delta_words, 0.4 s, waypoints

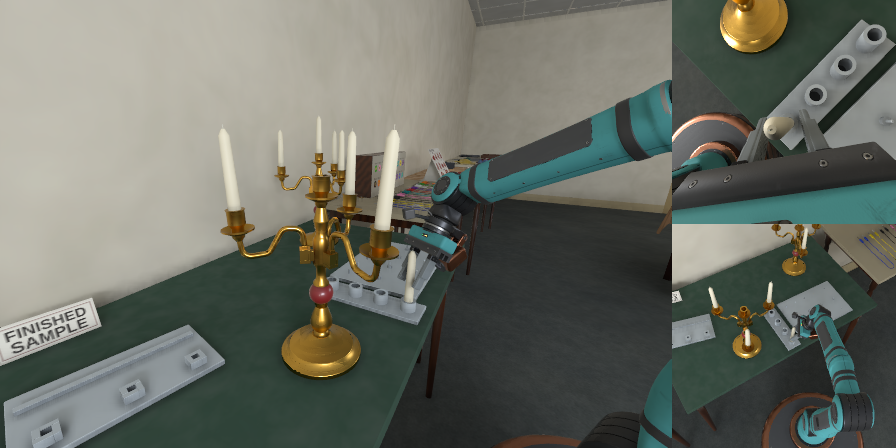R 177 322 651, -45 87 -22, -44 0 90, 42. Base. Camera 411, 0 28 96, 100 -1 0

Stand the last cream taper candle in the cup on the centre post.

R down 2 close 8 B500500500
